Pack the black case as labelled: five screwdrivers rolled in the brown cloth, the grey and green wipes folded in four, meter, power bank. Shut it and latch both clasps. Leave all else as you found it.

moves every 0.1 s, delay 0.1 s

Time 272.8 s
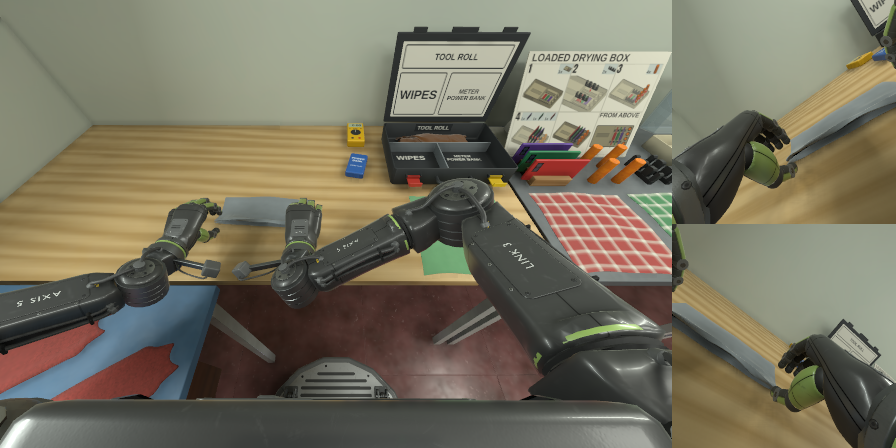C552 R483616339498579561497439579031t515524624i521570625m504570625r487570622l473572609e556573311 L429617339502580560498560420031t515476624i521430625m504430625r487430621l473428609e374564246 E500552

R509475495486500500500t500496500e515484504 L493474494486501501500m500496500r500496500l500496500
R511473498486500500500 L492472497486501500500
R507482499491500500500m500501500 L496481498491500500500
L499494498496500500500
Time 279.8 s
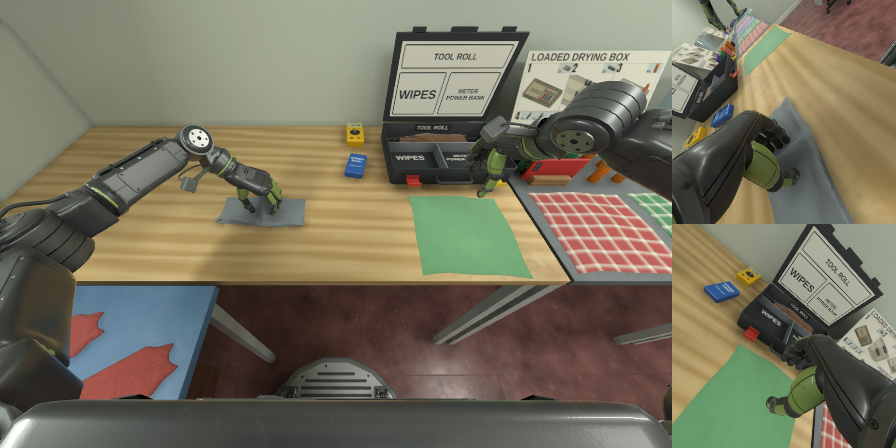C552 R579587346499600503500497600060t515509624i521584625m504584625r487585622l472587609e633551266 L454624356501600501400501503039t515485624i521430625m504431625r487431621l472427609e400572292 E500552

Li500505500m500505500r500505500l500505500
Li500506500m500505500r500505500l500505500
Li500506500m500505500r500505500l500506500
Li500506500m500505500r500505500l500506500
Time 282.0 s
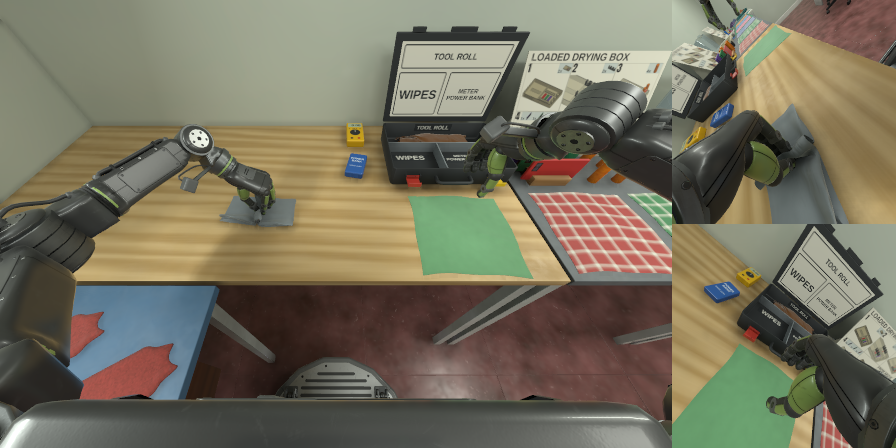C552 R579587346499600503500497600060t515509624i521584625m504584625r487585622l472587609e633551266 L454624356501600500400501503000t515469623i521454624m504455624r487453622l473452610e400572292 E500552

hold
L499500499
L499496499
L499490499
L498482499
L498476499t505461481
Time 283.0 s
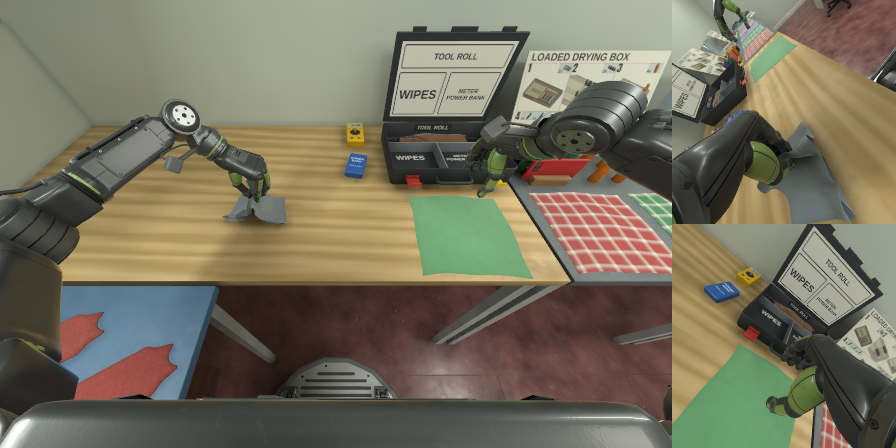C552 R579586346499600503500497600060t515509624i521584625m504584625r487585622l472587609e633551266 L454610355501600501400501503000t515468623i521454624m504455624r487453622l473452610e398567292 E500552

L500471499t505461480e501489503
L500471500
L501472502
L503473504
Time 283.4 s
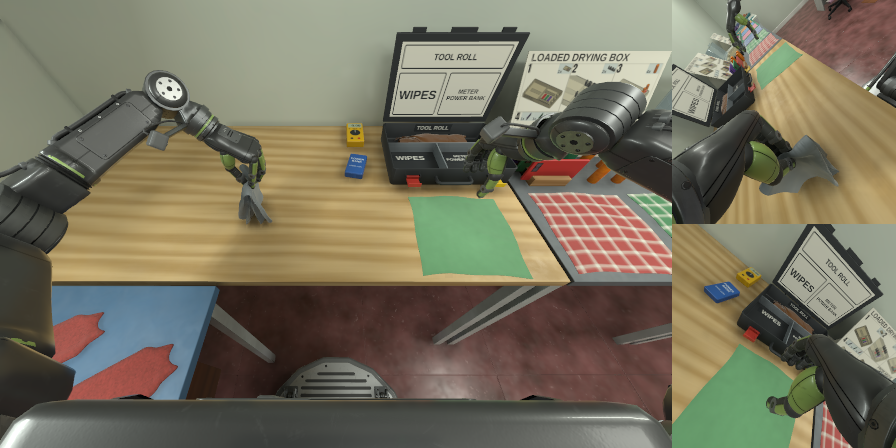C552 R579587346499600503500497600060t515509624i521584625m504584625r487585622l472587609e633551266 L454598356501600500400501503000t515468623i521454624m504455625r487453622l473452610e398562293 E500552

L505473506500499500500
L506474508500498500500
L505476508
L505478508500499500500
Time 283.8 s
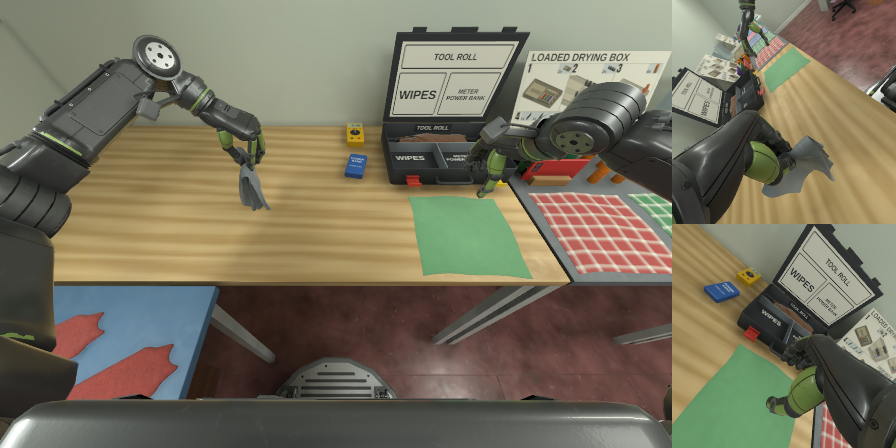C552 R579587346499600503500497600060t515509624i521584625m504584625r487585622l472587609e633551266 L456587359501600500400501501000t515468623i521454624m504455625r487453622l473452610e402557296 E500552

L504482506
L503487504500499500500
L501494502
L500497500
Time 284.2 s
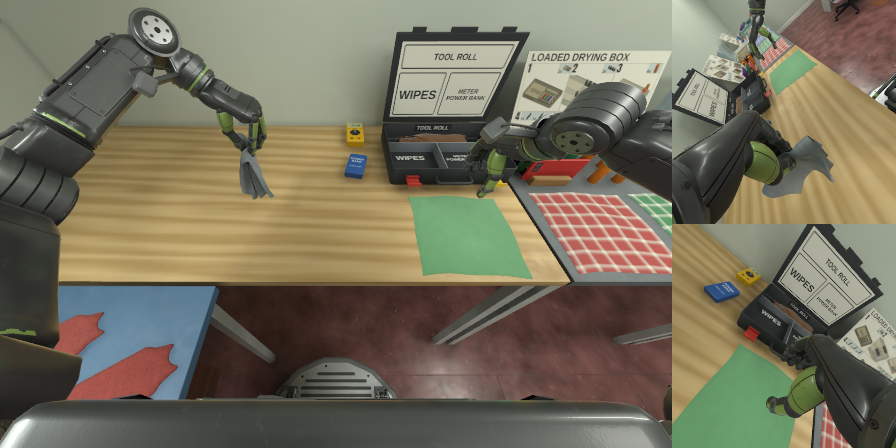C552 R579587346499600503500497600060t515509624i521584625m504584625r487585622l472587609e633551266 L458580362501600500400501500000t515468623i521454624m504455625r487453622l473452610e406553299 E500552

hold
hold
hold
hold
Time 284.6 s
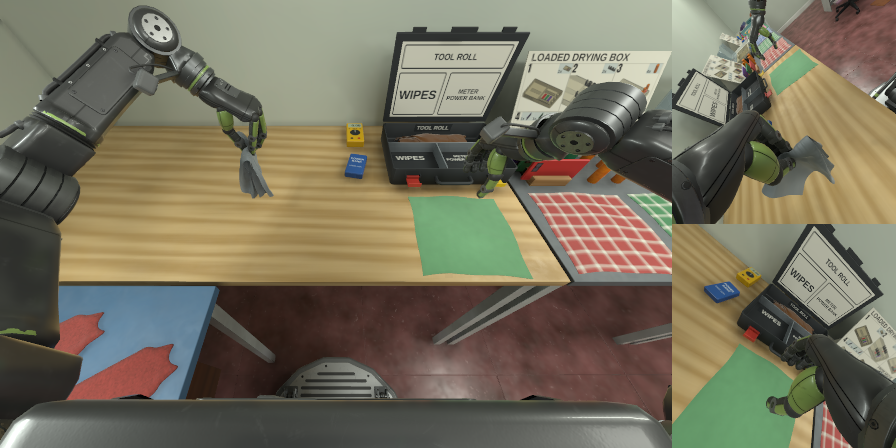C552 R579587346499600503500497600060t515509624i521584625m504584625r487585622l472587609e633551266 L458580362501600500400501500000t515468623i521454624m504455624r487453622l473452610e406553300 E500552

hold
hold
hold
hold
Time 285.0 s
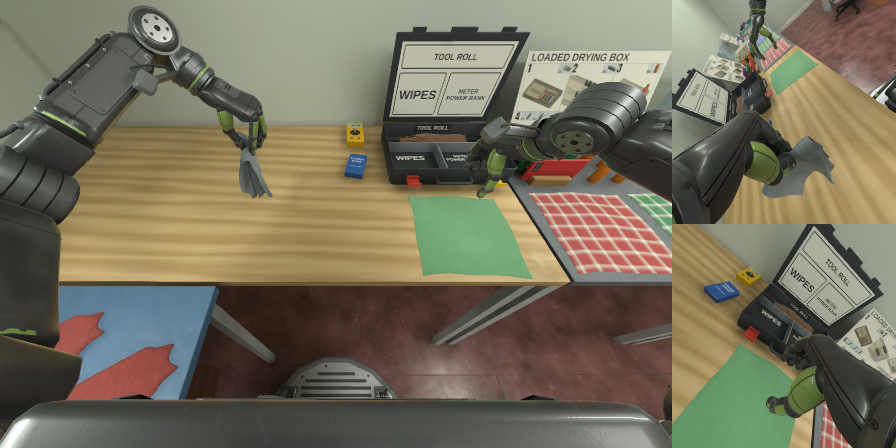C552 R579587346499600503500497600060t515509624i521584625m504584625r487585622l472587609e633551265 L458580362501600500400501500000t515468623i521454624m504455624r487453622l473452610e406553300 E500552

hold
B502498500
B507490500
B515479500
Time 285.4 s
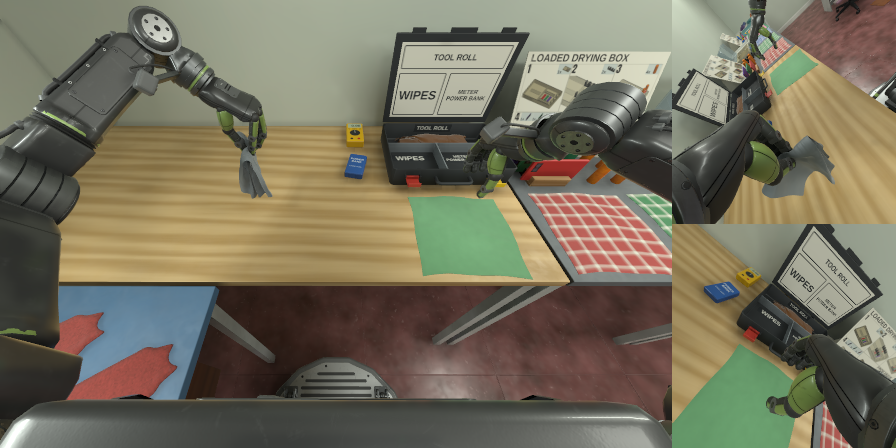C552 R579586346500600503500497600060t515509624i521584625m504584625r487585622l472587609e633551266 L458580362501600500400501500000t515468623i521454624m504455624r487453622l473452610e406553300 E500552

R503501502500500500500 B522469500
R506503502 B529461499
B533455499
B536452499
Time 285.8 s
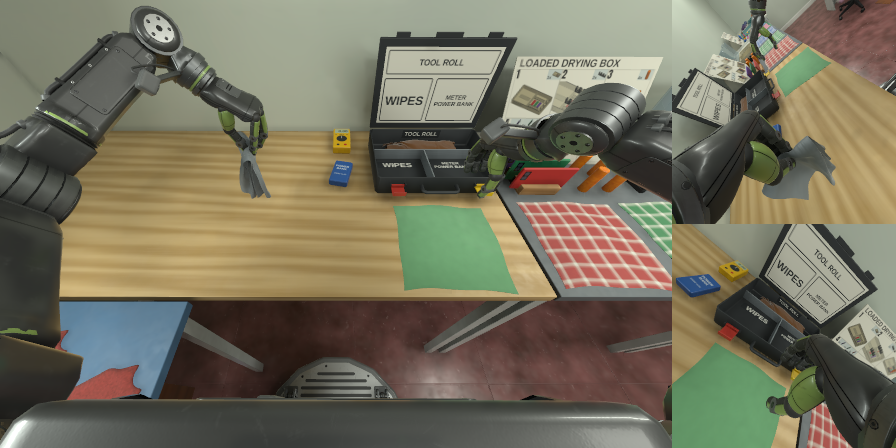C552 R580587347500600504500496600060t515509624i521584625m504584625r487585622l472587609e631551264 L458580362501600500400501500000t515468623i521454624m504455624r487453622l473452610e404553299 E500552

B536450499
B535451499
B533455499
B529461499
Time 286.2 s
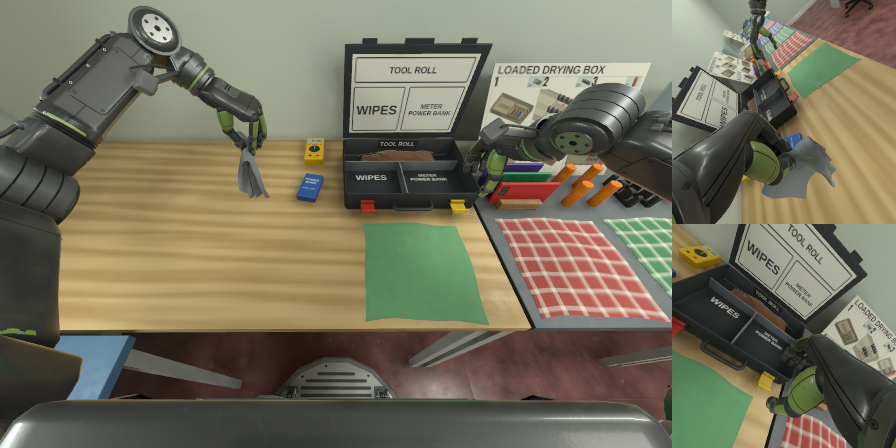C552 R579587346500600503499497600060t515509624i521584625m504584625r487585622l472587609e630551263 L457580362500600500400500500000t515468623i521454624m504455624r487453622l473452610e403553297 E500552

B523469500
R496497498 B516478500
B509489500
hold
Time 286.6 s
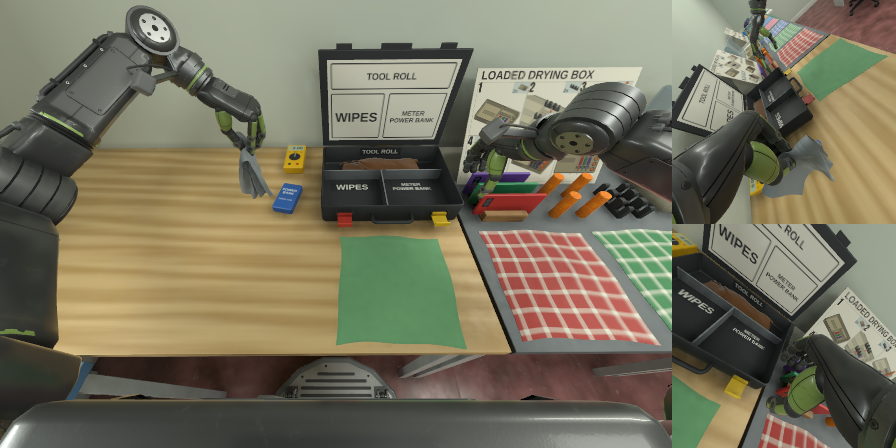C552 R578587345499600503499497600060t515509624i521584625m504584625r487585622l472587609e631551264 L457580361500600500400500500000t515468623i521454624m504455625r487453622l473452610e403553298 E500552

hold
hold
hold
hold
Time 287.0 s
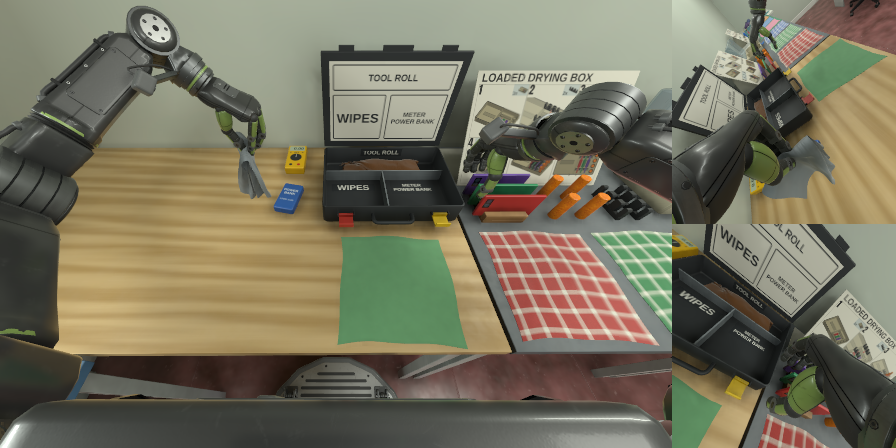C552 R579586346500600504499496600060t515509624i521584625m504584625r487585622l472587609e634551266 L458580362501600500400501500000t515468623i521453624m504455624r487453622l473452610e406553300 E500552

hold
hold
hold
hold
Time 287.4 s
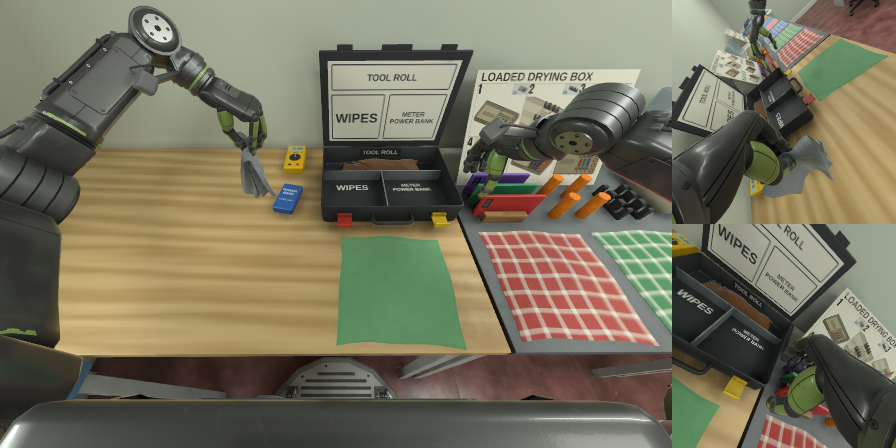C552 R579587346500600503500497600060t515509624i521584625m504584625r487585622l472587609e633551265 L458580362500600500400500500000t515468623i521453624m504455624r487453622l473452610e406553300 E500552

L500499499
hold
hold
hold
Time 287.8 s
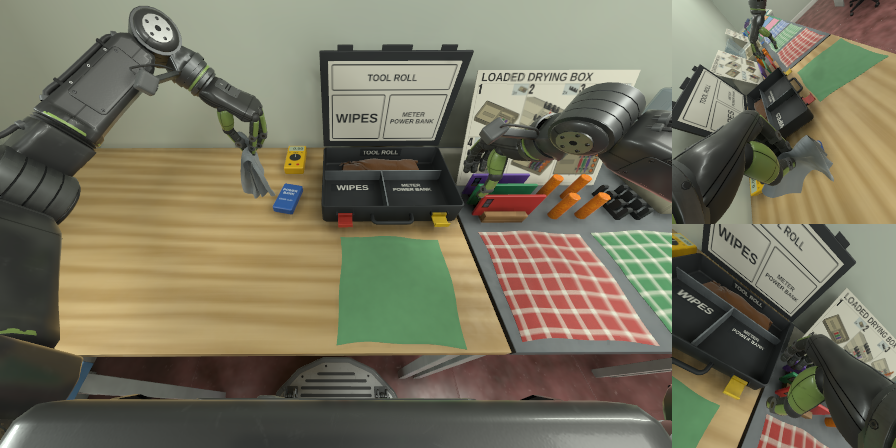C552 R579587346500600504500496600060t515509624i521584625m504584625r487585622l472587609e633551266 L458580362501600500400501500000t515468623i521453624m504455624r487453622l473452610e406553300 E500552

hold
hold
hold
hold
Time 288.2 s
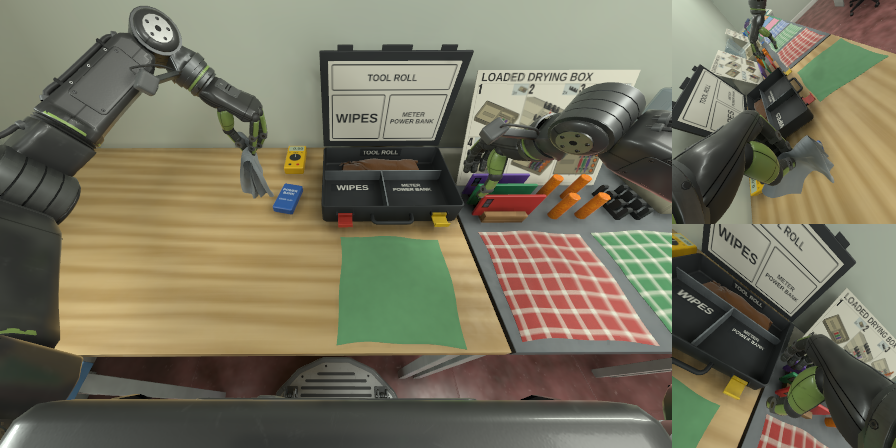C552 R579587346500600504500496600060t515509624i521584625m504584625r487585622l472587609e633551266 L458580362501600500400501500000t515468623i521453624m504455625r487453622l473452610e406553300 E500552

hold
hold
hold
hold
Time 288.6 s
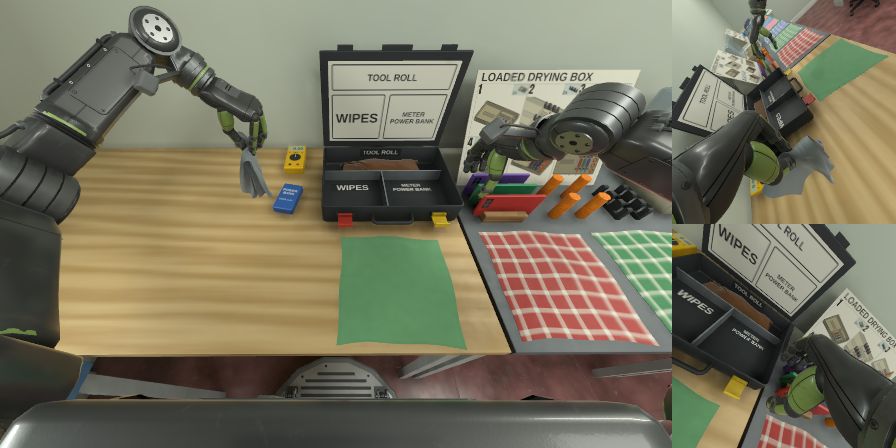C552 R579587346500600504500496600060t515509624i521584625m504584625r487585622l472587609e633551266 L458580362501600500400501500000t515468623i521453624m504455625r487453622l473452610e406553300 E500552

hold
hold
hold
hold
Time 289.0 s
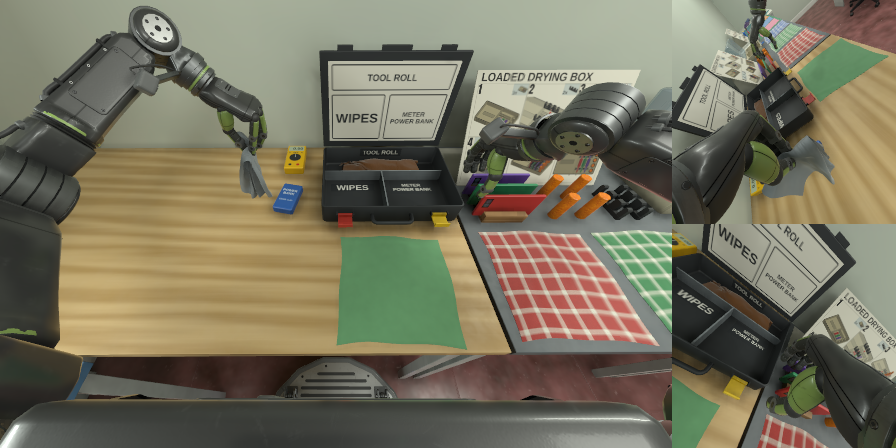C552 R579587346500600504500496600060t515509624i521584625m504584625r487585622l472587609e633551266 L458580362501600500400501500000t515468623i521453624m504455624r487453622l473452610e406553300 E500552

hold
hold
hold
hold
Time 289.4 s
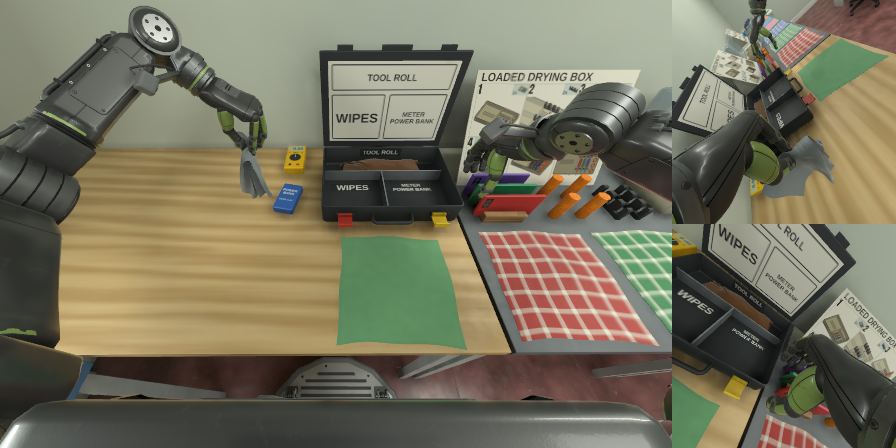C552 R579587346500600504500496600060t515509624i521584625m504584625r487585622l472587609e633551266 L458580362501600500400501500000t515468623i521453624m504455624r487453622l473452610e406553300 E500552

hold
hold
hold
hold
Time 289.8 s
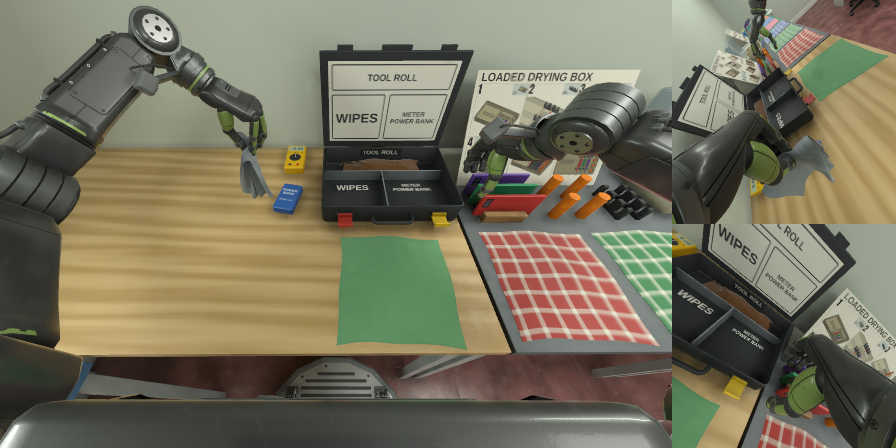C552 R579587346500600504500496600060t515509624i521584625m504584625r487585622l472587609e633551266 L458580362501600500400501500000t515468623i521453624m504455625r487453622l473452610e406553300 E500552

L503499499
L507499499500500499500
L513499500
L519498500500499498500
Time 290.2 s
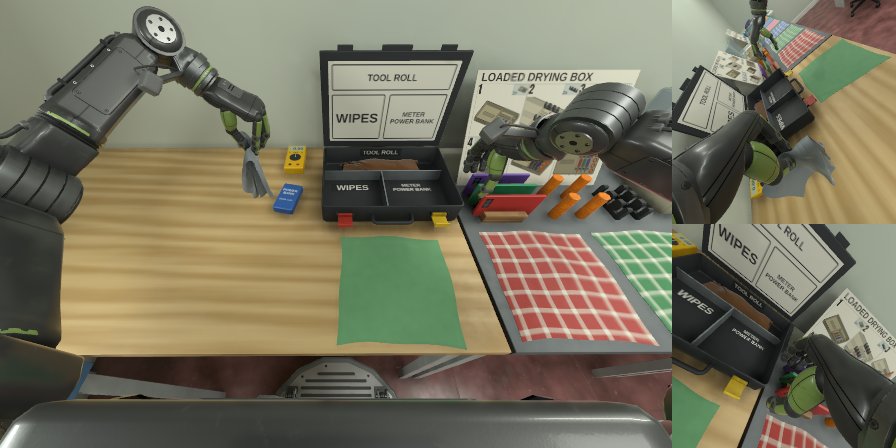C552 R579587346500600504500496600060t515509624i521584625m504584625r487585622l472587609e633551266 L460580362501600500400501500000t515468623i521453624m504455624r487453622l473452610e407553300 E500552

L524498501500499498500
L528499501500499497500
L531499501500499497500
L531498501501499497500
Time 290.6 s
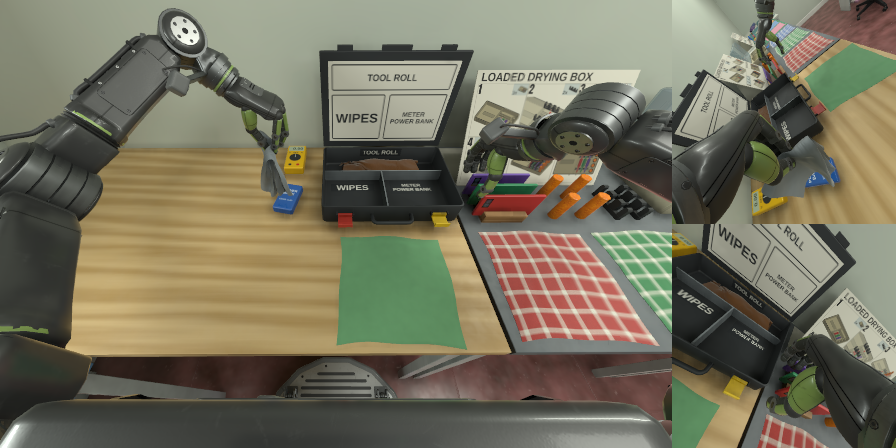C552 R579587346500600504500496600060t515509624i521584625m504584625r487585622l472587609e633551266 L471580363505600500400505498000t515468623i521453624m504455625r487453622l473452610e411554303 E500552

L531498501501499497500
L530498501500499497500e515498507
L530498502500499497500
L530498502500499497500
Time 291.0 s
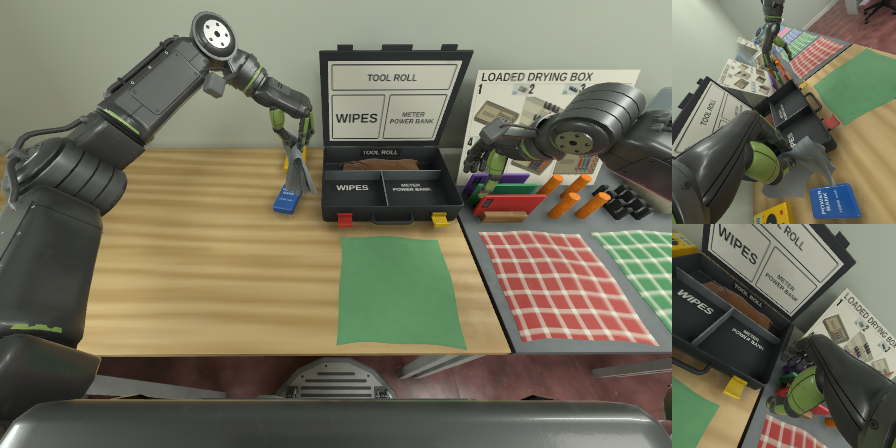C552 R579587346500600504500496600060t515509624i521584625m504584625r487585622l472587609e633551266 L486580364509600500400509497000t515468623i521453624m504455625r487453622l473452610e417554306 E500552

L531499501500499496500
L531498501501499496500
L530498501501499497500
L530499501500499497500
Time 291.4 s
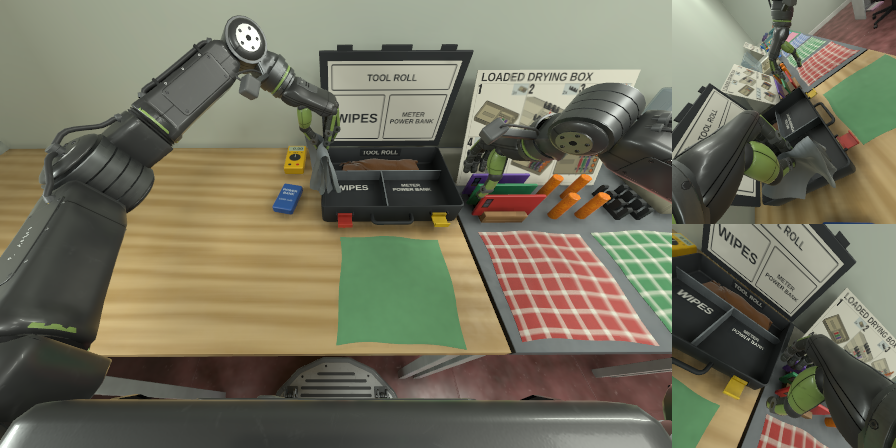C552 R579587346500600503500497600060t515509624i521584625m504584625r487585622l472587609e633551265 L500579366514599501401514496000t515468623i521453624m504455625r487453622l473452610e425555309 E500552

L530500501500499497500
L530500501501499497500e518499503
L530500500501499496500
R499499499 L530500500500500496500
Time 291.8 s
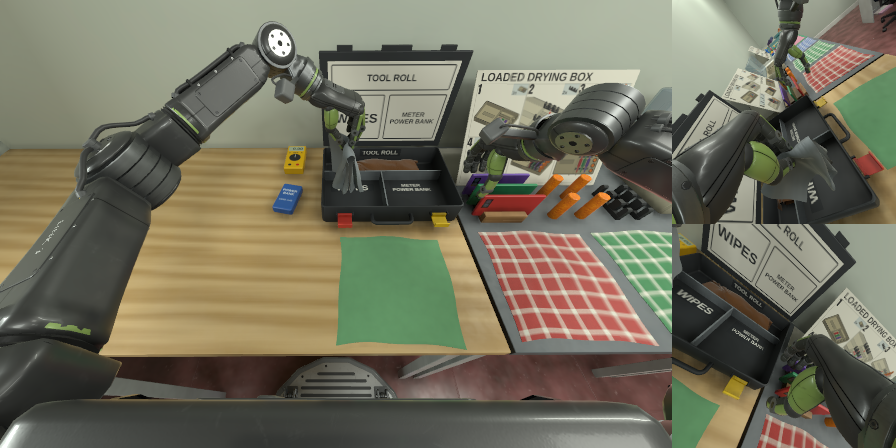C552 R579587346500600504500496600060t515509624i521584625m504584625r487585622l472587609e633551265 L514580367518598501402518494000t515468623i521453624m504455625r487453622l473452610e434555312 E500552

L530501500500500496500
L531500499501500496500
L530501499501500496500
L530502499500500496500
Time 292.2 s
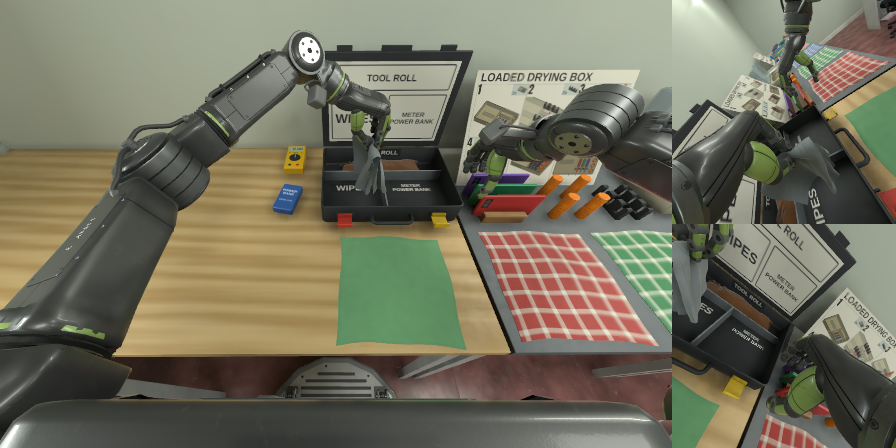C552 R579587346500600503500497600060t515509624i521584625m504584625r487585622l472587609e633551265 L528581367524597501403524495000t515468623i521453625m504455625r487453622l473452610e444556313 E500552

L529503499500499495500
L528506499501499495500
L522514500501500496500e517503499
L514521500e511504498
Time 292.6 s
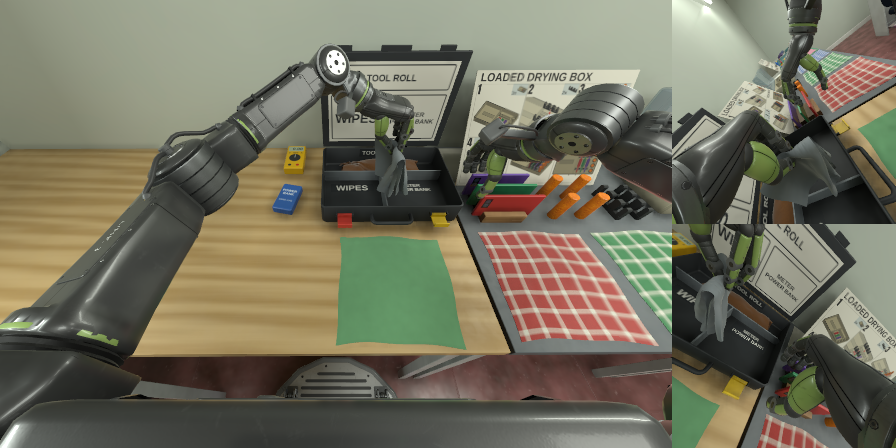C552 R579587346500600504500496600060t515509624i521584625m504584625r487585622l472587609e633551266 L541583367530595502405530494000t515468623i521453625m504455625r487453622l473452610e454558313 E500552

L500525500501500498500e499512499
L488526499500500497500
L477523499500500497500
L474517499500500497500
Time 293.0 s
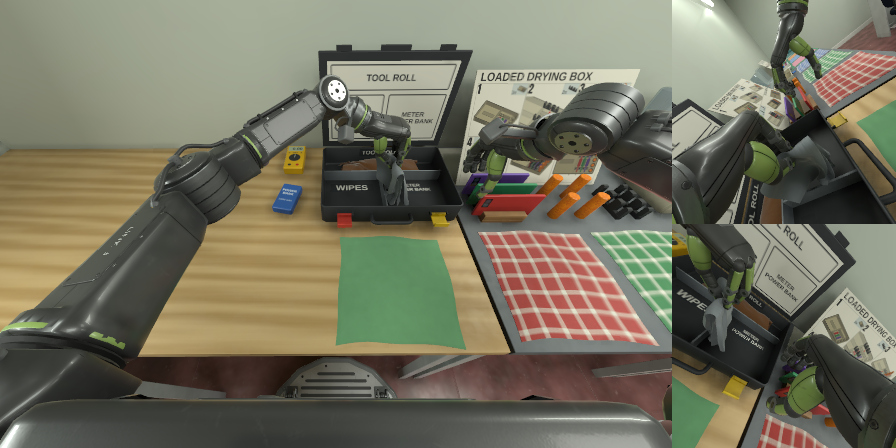C552 R579587346500600504500496600060t515509624i521584625m504584625r487585622l472587609e632551266 L540595368534594502406534495000t515468623i521453625m504455625r487453622l473452610e453563312 E500552

L475514499500500498500
L478511498500500498500
L483508498
L488506499500500499500
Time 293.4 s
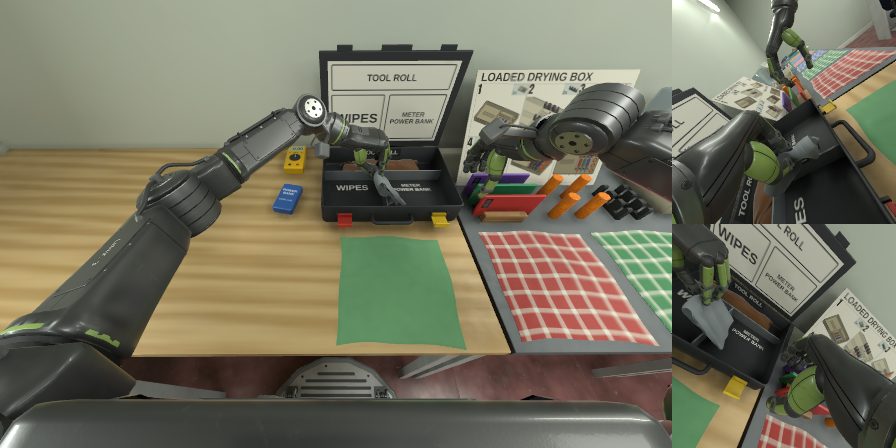C552 R579587346500600504499496600060t515509624i521584625m504584625r487585622l472587609e633551266 L531601367537593502407537494000t515468623i521453625m504455625r487453622l473452610e444570311 E500552

L494502499
hold
hold
hold
L495502499
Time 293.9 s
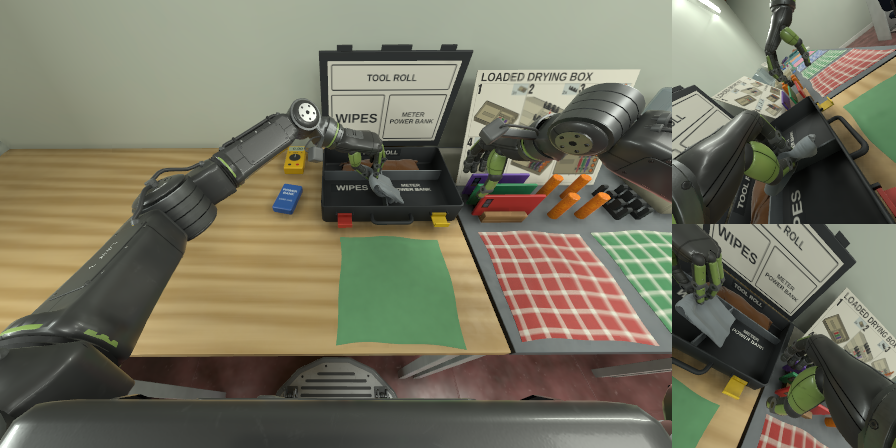C552 R579587346500600503500497600060t515509624i521584625m504584625r487585622l472587609e633551266 L529602367537593502407537495000t515468623i521453625m504455625r487453622l473452610e441572310 E500552

L490506499500500499500
L487508500
L486509500500500498500
L486510499e491506497
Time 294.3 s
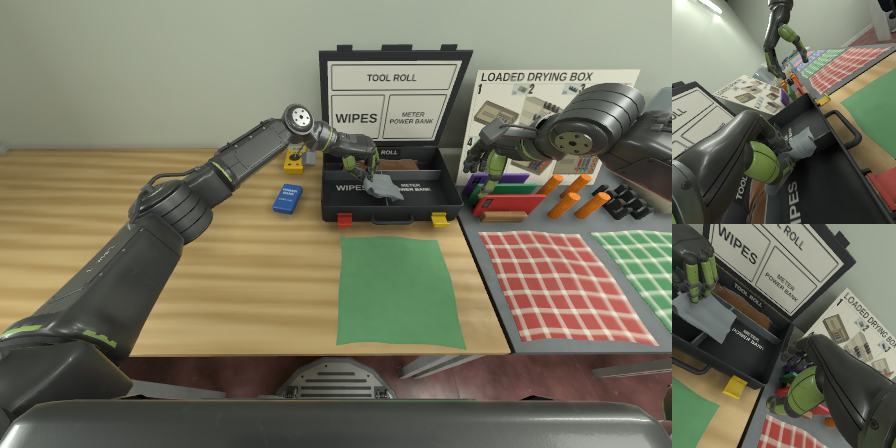C552 R579587346500600503500497600060t515509624i521584625m504584625r487585622l472587609e633551266 L525605368538592502408538495000t515468623i521453625m504455625r487453622l473452610e439574309 E500552

L486510499500500498500e490504497
L486509500e492507495
L485509500501500499500e493508496
L485509499500500499500
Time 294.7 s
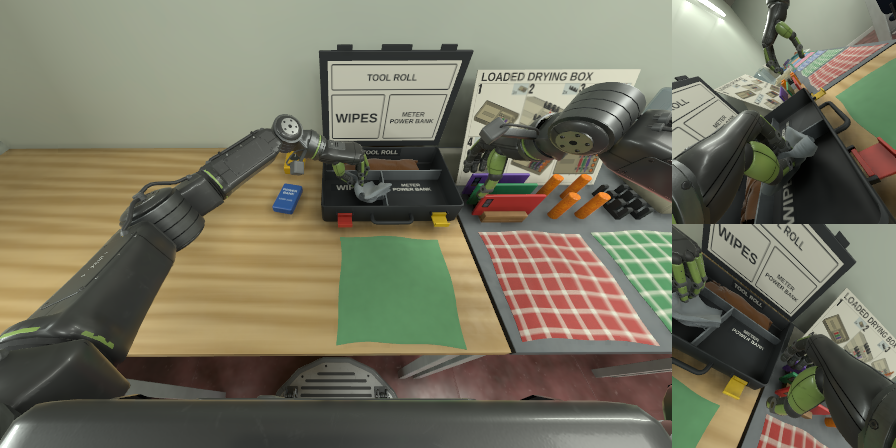C552 R579587346500600504500496600060t515509624i521584625m504584625r487585622l472587609e633551266 L519610368541591502409541495000t516468623i521453625m504455625r487453622l473452610e435577308 E500552

L485508499500500499500
L486507500500500499500
L488505500
L493502499
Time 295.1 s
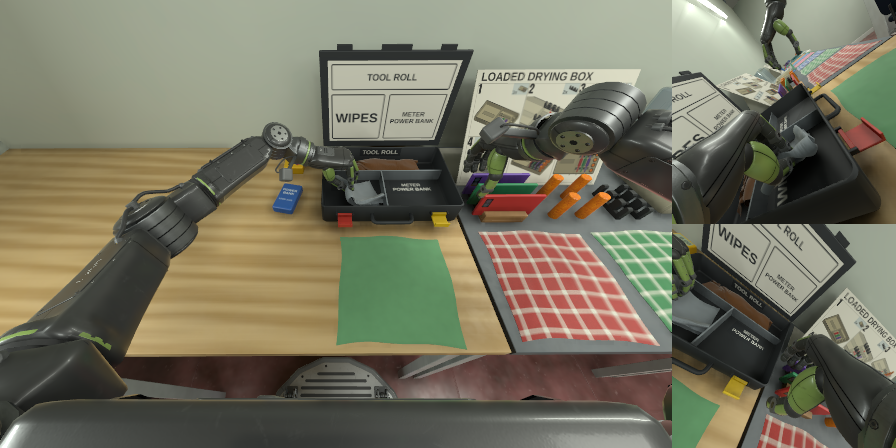C552 R579587346500600504500496600060t515509624i521584625m504584625r487585622l472587609e633551266 L513614368542591502409542495000t516468623i521453625m504455625r487453622l473452610e431580306 E500552

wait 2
L499499499
hold
L498501499500500504500
L497503499500500509500
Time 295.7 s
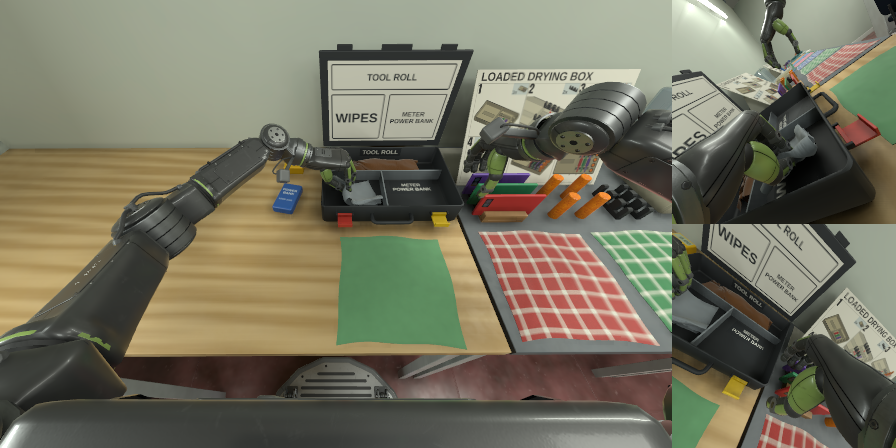C552 R579587346500600504500496600060t515509624i521584625m504584625r487585622l472587609e633551266 L512614368542591502409542495000t516468623i521453625m504455625r487453622l473452610e430580305 E500552

L497503499500500511500
L497502499500500511500t505462482l500499500
L498501499500500507500t503469488i498514493m501504497r500497500l499495500
Lt501486497i500497500m500493500r500490501l499493500
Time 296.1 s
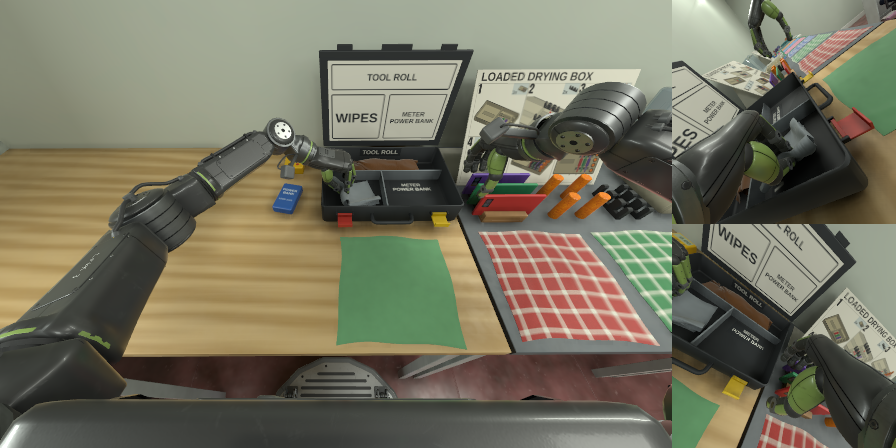C552 R579587346500600504500496600060t515509624i521584625m504584625r487585622l472587609e633551266 L511616368528596502404528495000t516468623i521453625m504455625r487453622l473451610e432576307 E500552

Lt500499500i500492499m500484501r500490500l499488501
Lt499502501i499487500r500488500l500492500
Lt499505501i499488499m500489499l500495499
Li500492501m500497500l501495499
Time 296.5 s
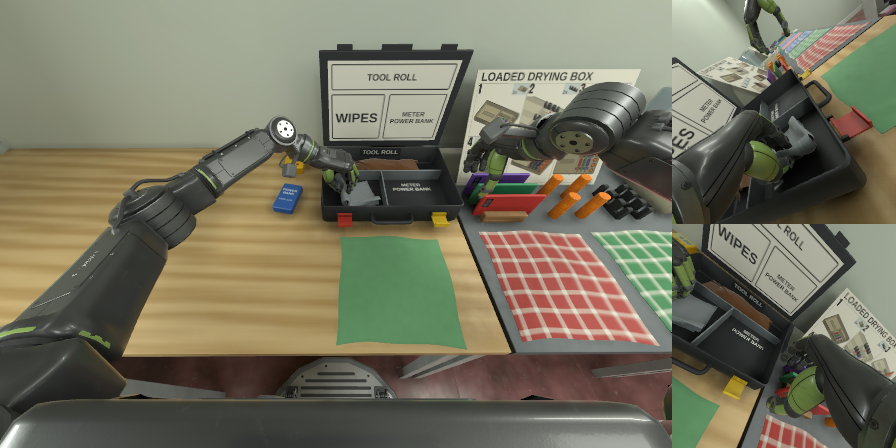C552 R579587346500600503500497600060t515509624i521584625m504584625r487585622l472587609e633551266 L510617368526597502404526495007t516465624i521445624m504441626r487443622l472441610e432575308 E500552

Lt500501500i500499501
Lt500504500i500497500m500498500r500496500l500493500
L499498499500500501500i500498500m500497500
L498497499500500502500t500505500i500496500m500496500r500495500l500495500
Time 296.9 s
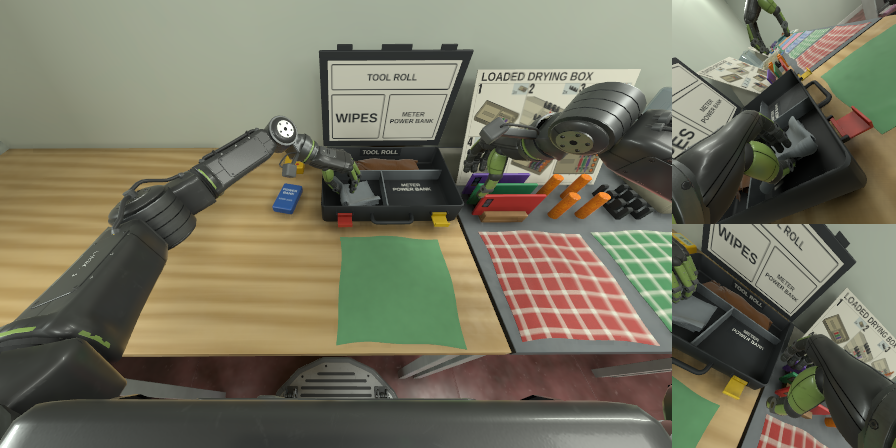C552 R579587346500600504500496600060t515509624i521584625m504584625r487585622l472587609e633551266 L511617368526597502404526495016t515468624i521437626m504437625r487437622l473435609e432575308 E500552

L496495499500500502500
L494494499500500502500t500502500i500498500m500498500
L493493499500500502500
L492491499500500502500t500501500i500499500m500499500r500499500l500499500
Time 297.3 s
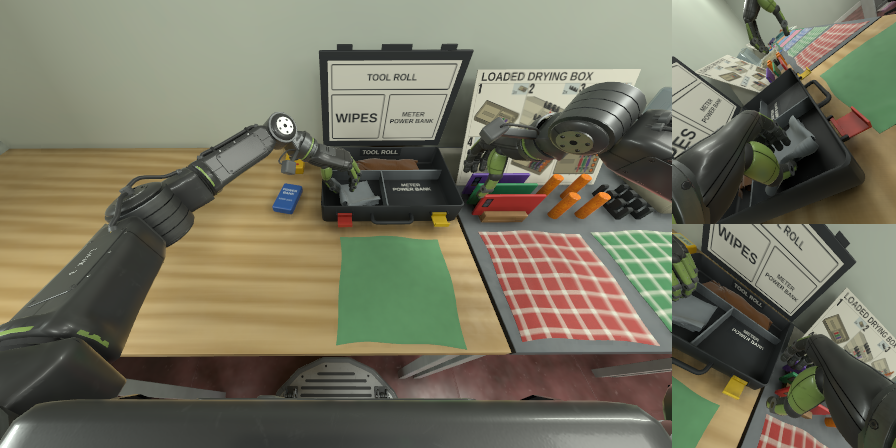C552 R579587346500600504500496600060t515509624i521584625m504584625r487585622l472587609e633551266 L509615368523597502403523494025t515473624i521433625m504433625r487432622l473431609e431574308 E500552

L490487499
L487484499t500502500i500498500m500498500r500498500l500498500
L484481498500500501500t500502500e489487500
L482478497500500502500t500505500i500495500m500495500r500496500l500495500
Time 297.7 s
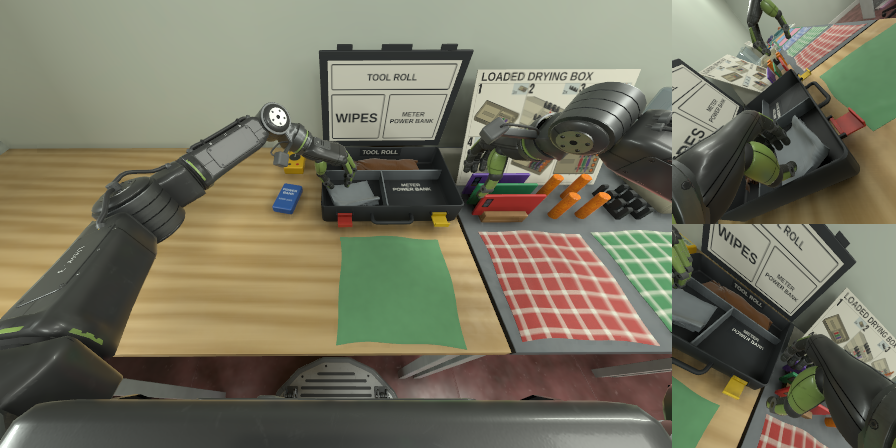C552 R579587346500600503500496600060t515509624i521584625m504584625r487585622l472587609e633551266 L505610368521598502402521494027t515474624i521432625m504432625r487431622l472430609e428571308 E500552

L479473496500500502500l500496500
L478473495499500502500
L485482497
hold
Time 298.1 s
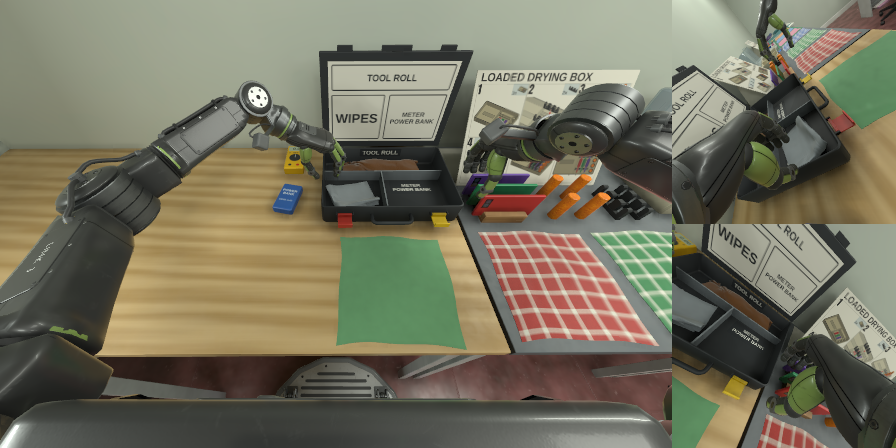C552 R579587346500600503500497600060t515509624i521584625m504584625r487585622l472587609e633551265 L496600367518598501402518494036t515478624i521428625m504428625r487428622l472425609e422565307 E500552

L499499499
hold
B499500500
B491498500
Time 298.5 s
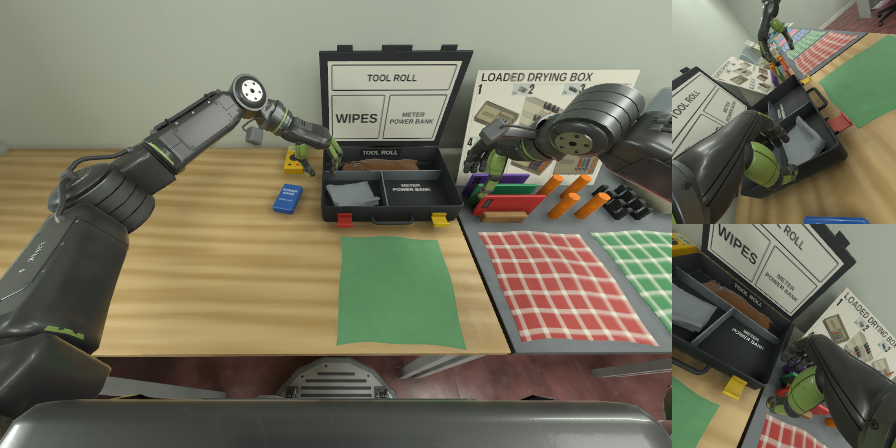C552 R579587346500600503500497600060t515509624i521584625m504584625r487585622l472587609e633551265 L495599366517598501402517494036t515479624i521427625m504427625r487427622l472425609e421564307 E500552

B478496500
B463493500
B452491500
B446490500
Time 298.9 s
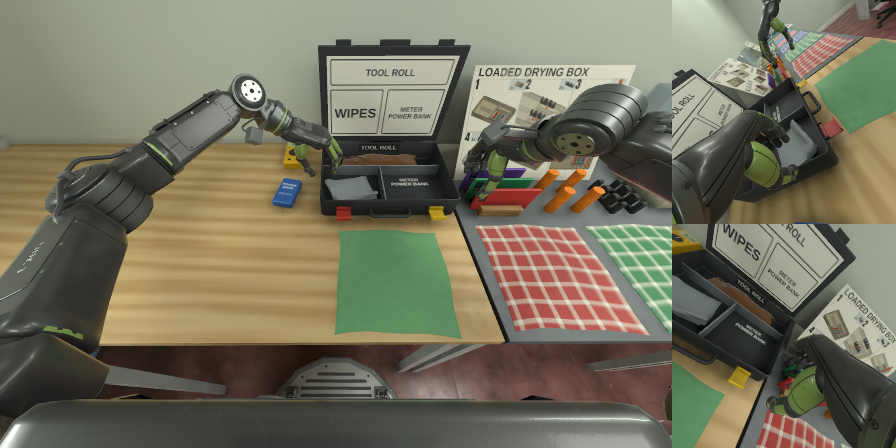C552 R579587345500600503499497600060t515509624i521584625m504584625r487585622l472587609e634551262 L495599365518598500402518494036t515479624i521427625m504427625r487427622l472425609e421564304 E500552

B447490500
B453491501
B465493501
B479496500
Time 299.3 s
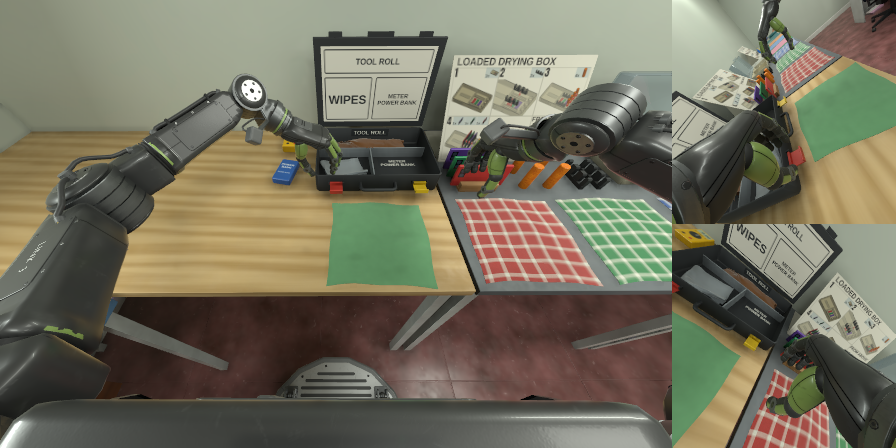C552 R579587347500600504500496600060t515509624i521584625m504584625r487585622l472587609e633551267 L495598367517598501402517494036t515479624i521427625m504427625r487427622l472425609e421564308 E500552

hold
hold
hold
hold
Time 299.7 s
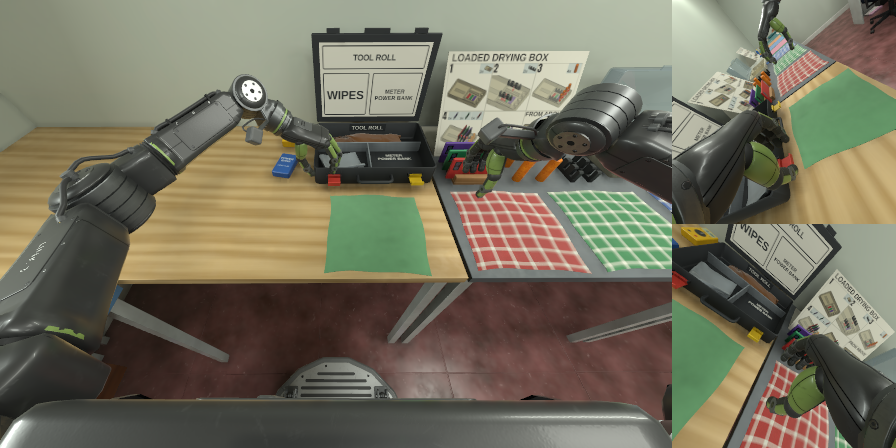C552 R579587347500600504500496600060t515509624i521584625m504584625r487585622l472587609e633551267 L495599367518598501402518494036t515479624i521427625m504427625r487427622l472425609e421564307 E500552

hold
hold
hold
hold
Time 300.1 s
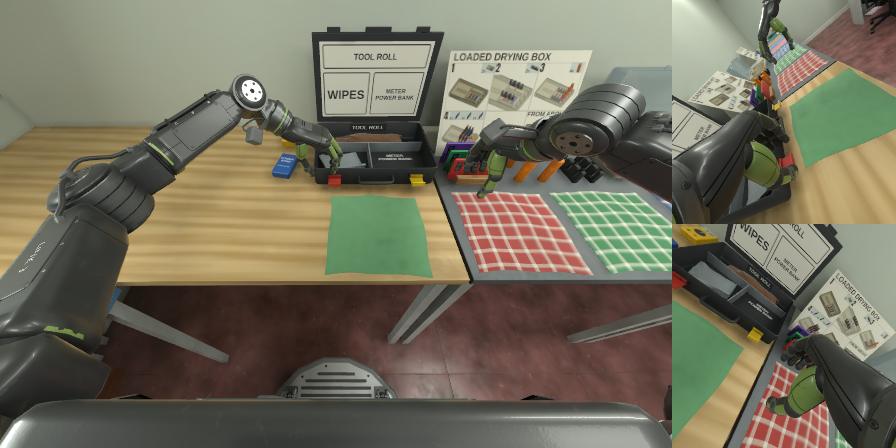C552 R579587346500600504500496600060t515509624i521584625m504584625r487585622l472587609e633551265 L495599366517598501402517494036t515479624i521427625m504427625r487427622l472425609e421564307 E500552

hold
hold
R496502498 L500500495500493501500t500501500i500499500m500499500r500498500l500499500
R493506497l500499500 L500502490499486502500t500503500i500498500m500498500r500497500l500497500
